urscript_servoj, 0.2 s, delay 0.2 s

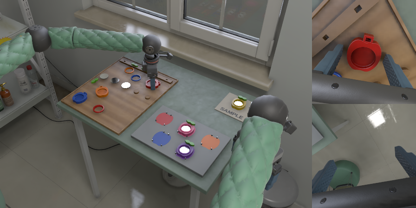R joints 109 65 -95 93 98 -102 28, 774 -525 269, 0 0 -100, 0 -100 0, 110. L joints 87 34 -90 77 87 -87 10, 942 205 27, 0 0 -100, -54 -84 0, 76. Torso joints 521. Camera 274 -820 995, 41 62 -67, 82 -57 -2
servoj([1.9084, 1.1417, -1.6541, 1.6206, 1.7189, -1.7805, 0.4891]) # right
rq_move(0) # right
servoj([1.5149, 0.5963, -1.5669, 1.3358, 1.5224, -1.5250, 0.1736]) # left
rq_move(80) # left
set_torso([0.521])

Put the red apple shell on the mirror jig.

servoj([1.5143, 0.5967, -1.5673, 1.3377, 1.5217, -1.5256, 0.1748]) # left
rq_move(128) # left
